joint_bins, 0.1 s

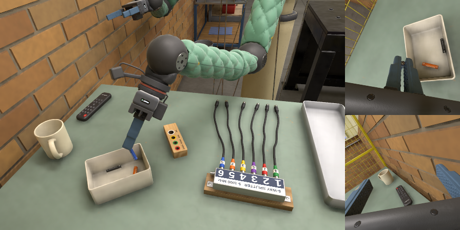R joints 34 25 -58 116 -21 -48 -108, 766 88 261, 90 43 -7, 40 -89 -22, 110. L joints 30 19 23 82 8 -75 125, 895 701 148, 61 25 -75, -30 -81 -51, 7. Torso joints 835. Camera 927 1090 513, -27 -74 -62, -92 39 -6

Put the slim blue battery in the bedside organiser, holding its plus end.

128 128 128 128 128 128 128 255 130 132 121 123 128 119 119 13 128
